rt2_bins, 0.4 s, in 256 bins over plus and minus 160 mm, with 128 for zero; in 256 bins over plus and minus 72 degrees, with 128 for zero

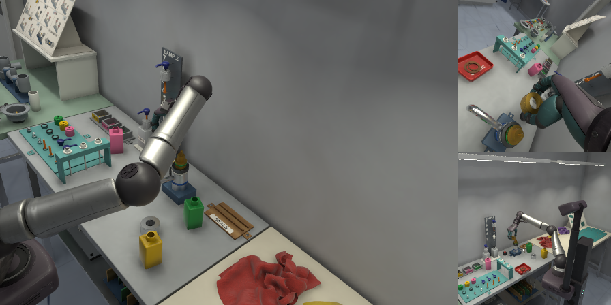R 601 -19 220, 0 1 -100, 6 100 1, 43, tips 15 17 124, 24 75 125, 7 76 125, -10 43 56, -22 42 50. Base. Camera -160 -702 857, 72 41 -55, 56 -82 13

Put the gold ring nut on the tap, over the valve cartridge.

0 135 93 120 128 128 146 179 128 128 128 128 128 128 128 128 128 128 128 128 128 128 128 128 128 128
